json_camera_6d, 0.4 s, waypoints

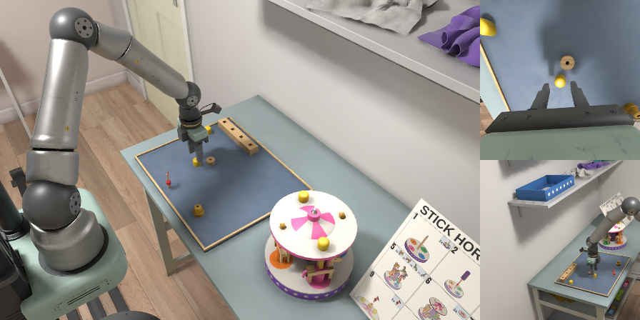R -144 -21 1340, 3 75 66, 56 54 -63, 41. Camera 1708, -3 -75 -67
{"arm": {"position": [-0.144, -0.021, 1.340], "rotation": [0.825, -0.394, 0.405, 0.564, 0.537, -0.627], "gripper": 0.041}}

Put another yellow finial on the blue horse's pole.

{"arm": {"position": [-0.142, 0.003, 1.362], "rotation": [0.830, -0.396, 0.393, 0.557, 0.538, -0.633], "gripper": 0.041}}
